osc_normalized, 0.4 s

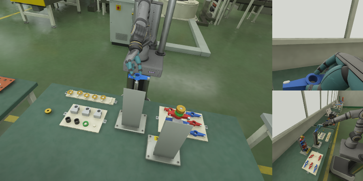R 547 44 341, 47 48 -74, 79 -61 11, 14, tips 13 22 104, 14 59 105, 6 38 53. Base. Camera 1080 92 721, -75 -6 -66, -17 98 10

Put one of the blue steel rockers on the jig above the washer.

[-0.007, -0.008, -0.072, -0.002, 0.000, -0.066, 0.99, 0.000, 0.000, 0.000, 0.000, 0.000, 0.000, 0.000, 0.000, 0.000, 0.000, 0.000, 0.000]
